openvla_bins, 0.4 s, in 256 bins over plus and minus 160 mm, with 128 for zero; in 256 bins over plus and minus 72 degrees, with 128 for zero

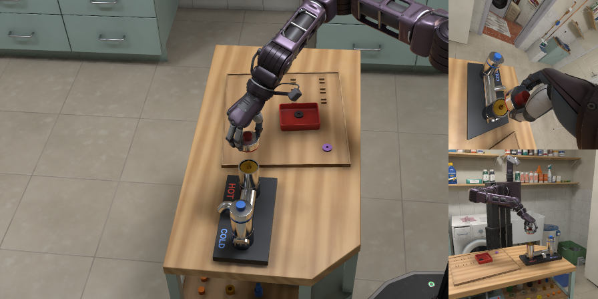R 53 -22 1572, 6 70 71, -79 47 -39, 43, tips 13 9 105, 20 65 105, 5 64 105, -8 36 47, -18 34 43. Base. Camera 1319, -6 -70 -72

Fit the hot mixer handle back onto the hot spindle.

128 145 144 128 128 128 90 128 128 128 128 128 128 128 128 128 128 128 128 128 128 128 128 128 128
